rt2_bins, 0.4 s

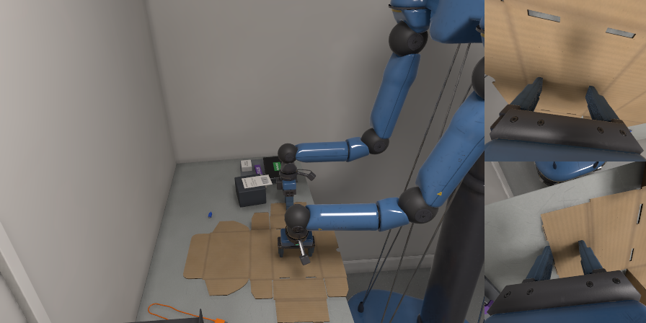R 465 -220 14, 1 6 -100, 11 99 6, 51. L 496 47 19, -4 -37 -93, 99 -12 0, 84. Base. Camera 680 951 885, -3 -87 -49, -99 8 -8

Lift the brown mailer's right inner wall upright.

0 128 131 144 128 128 128 118 128 128 128 128 128 128 27 128 128 128
